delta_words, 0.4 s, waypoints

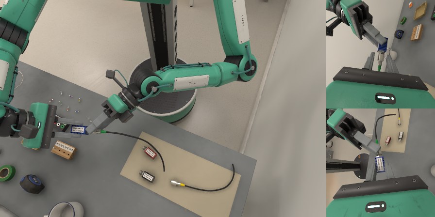R -288 519 169, 58 80 13, -11 24 -96, 24. L -237 525 171, -77 22 -61, 3 95 30, 36. Base. Camera 766, -6 91 40, 100 7 0

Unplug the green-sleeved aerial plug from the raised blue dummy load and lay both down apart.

R near 1 tipaway 4 tipright 1 close 24 L down 1 tipnear 7 tipleft 1 B500500500
